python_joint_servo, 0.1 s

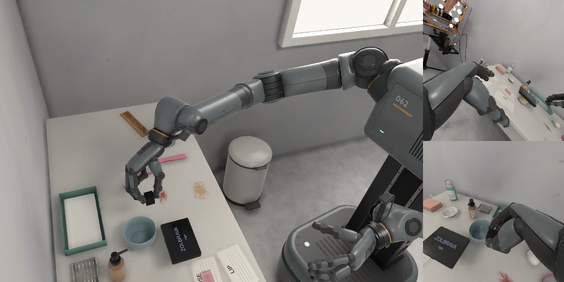R joints 52 45 -33 69 66 -55 36, 771 -239 108, 5 49 -87, 99 -11 0, 18, tips 17 28 123, 25 63 125, 6 62 125, -13 42 57. L joints -22 15 -37 132 -40 -39 118, 480 75 108, 65 -69 -32, -73 -69 0, 96, tips 17 13 122, 29 -106 124, 6 -107 125, -18 -107 121. Torso joints 460. Camera 971 306 838, -42 -61 -68, -86 50 8
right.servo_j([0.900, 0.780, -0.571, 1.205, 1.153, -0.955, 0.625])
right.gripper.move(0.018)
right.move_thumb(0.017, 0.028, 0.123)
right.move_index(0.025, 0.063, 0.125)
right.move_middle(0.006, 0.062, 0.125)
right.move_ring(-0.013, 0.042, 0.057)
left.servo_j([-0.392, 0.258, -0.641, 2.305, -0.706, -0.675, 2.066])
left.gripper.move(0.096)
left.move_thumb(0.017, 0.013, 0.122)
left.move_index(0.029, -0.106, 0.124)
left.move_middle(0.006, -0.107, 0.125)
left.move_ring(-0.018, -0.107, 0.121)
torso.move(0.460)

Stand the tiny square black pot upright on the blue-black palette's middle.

right.servo_j([0.890, 0.747, -0.590, 1.286, 1.120, -0.971, 0.671])
right.gripper.move(0.003)
right.move_thumb(0.018, 0.038, 0.121)
right.move_index(0.025, 0.058, 0.123)
right.move_middle(0.006, 0.057, 0.123)
right.move_ring(-0.013, 0.041, 0.057)
